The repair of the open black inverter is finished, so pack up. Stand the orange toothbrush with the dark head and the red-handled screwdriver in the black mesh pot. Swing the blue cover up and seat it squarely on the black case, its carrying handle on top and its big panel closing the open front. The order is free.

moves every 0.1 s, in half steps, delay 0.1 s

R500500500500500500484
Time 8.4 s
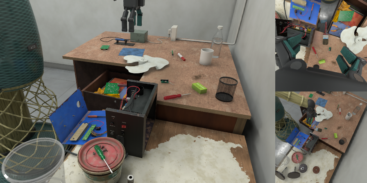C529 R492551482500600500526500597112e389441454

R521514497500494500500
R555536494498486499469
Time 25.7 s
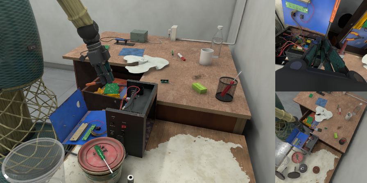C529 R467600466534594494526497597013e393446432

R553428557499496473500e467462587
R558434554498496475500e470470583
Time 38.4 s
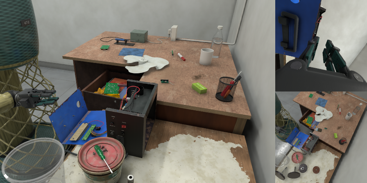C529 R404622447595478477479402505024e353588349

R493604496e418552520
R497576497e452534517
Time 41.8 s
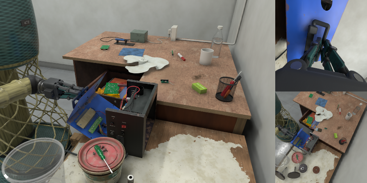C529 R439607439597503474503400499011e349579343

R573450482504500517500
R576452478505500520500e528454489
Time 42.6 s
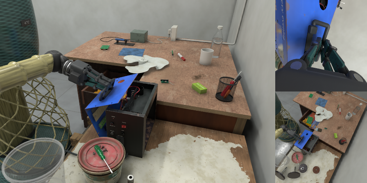C529 R470593431592531475530405492011e363561339

R558496484506500518500e526478503
R552496484506500518500e525482507
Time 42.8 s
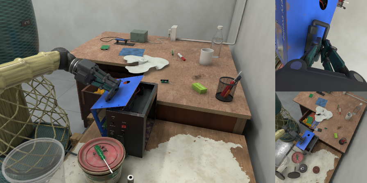C529 R477593429590538476536407490011e366558339

R545498487506500518500e522482504
R540498488504500516500
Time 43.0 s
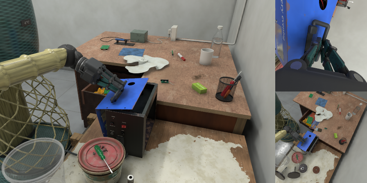C529 R483593428586545477543410488011e368556340

R538500489504500516500
R524498494504502509500
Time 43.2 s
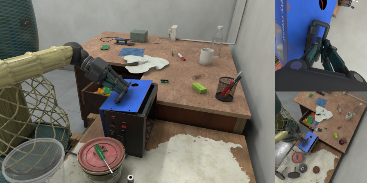C529 R487593426583550478549414487011e371554340

hold
hold
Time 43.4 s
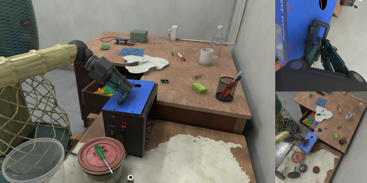C529 R490593426582553478551415486011e373553341

hold
hold
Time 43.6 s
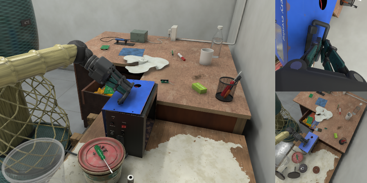C529 R489593426582553478551415486011e373553341

R506498500501500502500
R515500498502500507500
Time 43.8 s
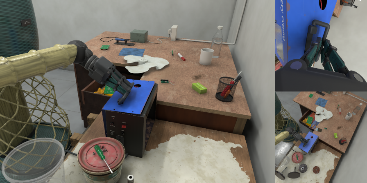C529 R489593426582553478551415486011e373553341

R519500497504500509500
R517500496504500509500
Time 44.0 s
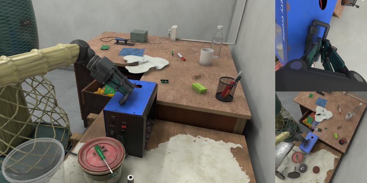C529 R491594425580556478554417485011e374552341

R513500497504500509500
R509502498503502511500
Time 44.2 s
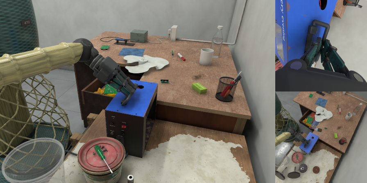C529 R493594425577560479558420484011e376551341

R509504496506502518500
R511506497506502524500e521490507
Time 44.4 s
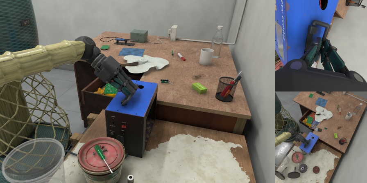C529 R494594425574564480562423483011e377550342

R511508497509502529500
R511508497510500532500
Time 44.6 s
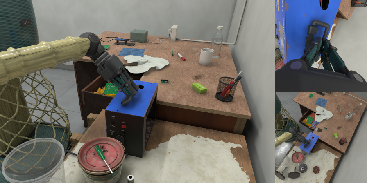C529 R495595424564575483572434480011e380547343

R511508497510500534500
R511508497510502534500
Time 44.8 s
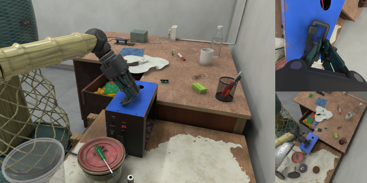C529 R496596424557581485578441479011e382546343

R511508497510502534500
R509508496510502534500e534496519
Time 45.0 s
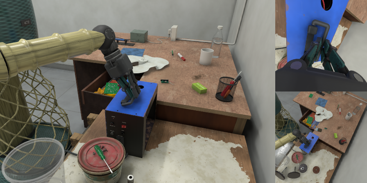C529 R497597424545588488585453477011e385543345

R509510496510502534500
R509510498510502534500
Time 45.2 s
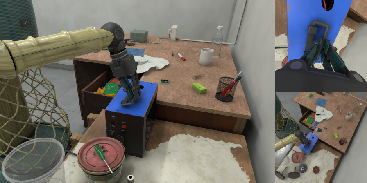C529 R498598423533594491591466475011e389543347

R509510498510502534500
R508514500508500531510
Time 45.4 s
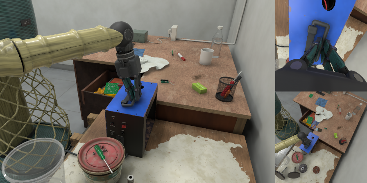C529 R498599423520598495594479474011e393542349

R506512500505500520508
hold
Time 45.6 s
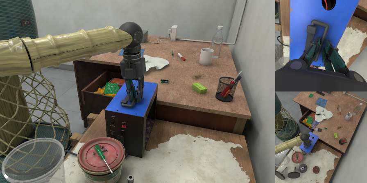C529 R499600423509600498596491474021e397542352

hold
hold
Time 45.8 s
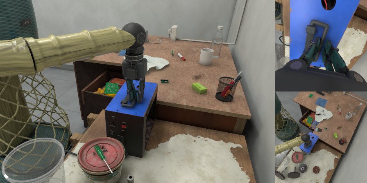C529 R500600423508600498596492474019e398541353

hold
R498482501
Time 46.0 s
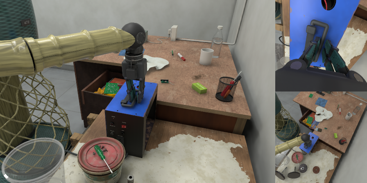C529 R500600423508600498596492474019e398542353

R496460501e495488495
R491436502e497482495
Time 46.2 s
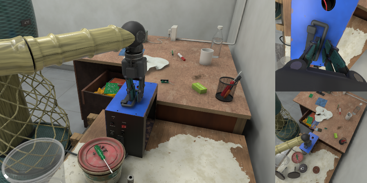C529 R499596423508600498596492474019e398540352

R484422504
R484410506
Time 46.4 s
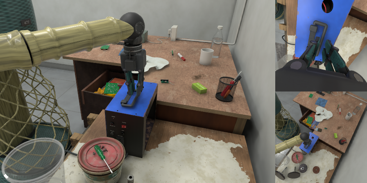C529 R498590423508600498596492474019e398539352

R484410506
R488444505
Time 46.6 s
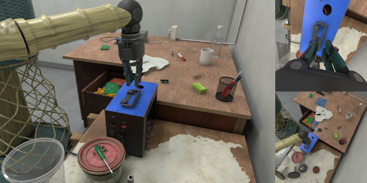C529 R496580424508600498596491474019e397534351

hold
hold
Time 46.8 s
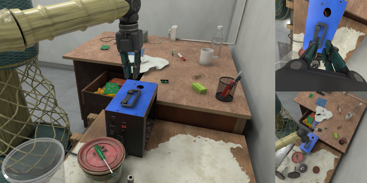C529 R495575424509600498596491474019e397531350

R502502501
hold
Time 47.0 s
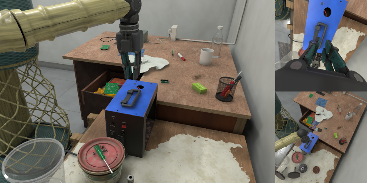C529 R495576424508600498596492474019e397531351

R499498502
hold
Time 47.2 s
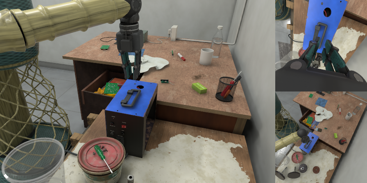C529 R495575424508600498596492474019e397531351

R499498502
hold
hold
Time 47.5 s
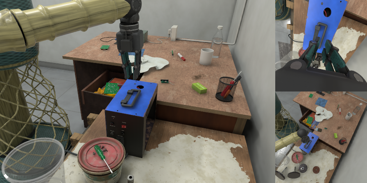C529 R495575424508600498596492474019e397531351

hold
hold
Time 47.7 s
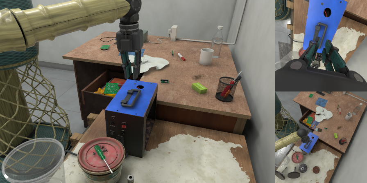C529 R495575424508600498596492474019e397531351

hold
hold
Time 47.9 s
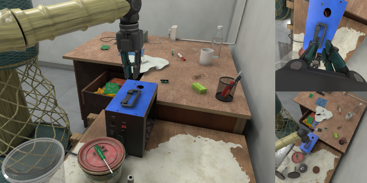C529 R495575424508600498596492474019e397531351

hold
hold
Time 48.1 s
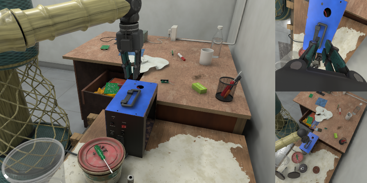C529 R495575424508600498596492474019e397531351

hold
hold
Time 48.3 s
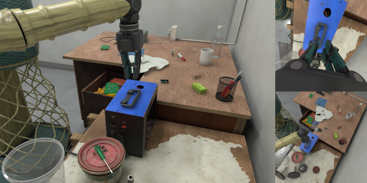C529 R495575424508600498596492474019e397531351

done
